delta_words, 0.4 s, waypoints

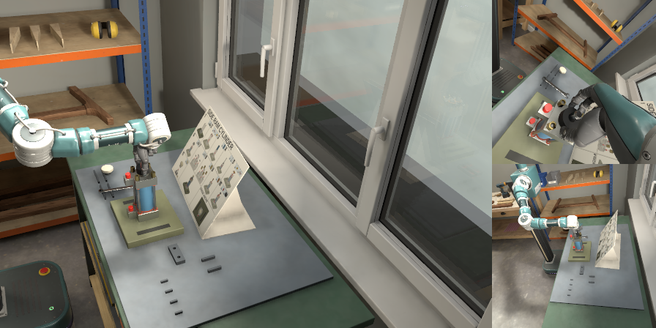R -277 906 1307, -2 100 1, -44 -2 90, 35, tips 20 19 125, 23 71 126, 1 66 124, -10 43 56, -22 42 51. Base. Camera 1920, 3 56 83, 100 -6 0

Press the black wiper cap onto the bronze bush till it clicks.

R right 1 up 23 near 1 tipaway 0 open 14t498492499i500509499m500512501r500498503l501499503 B500499500
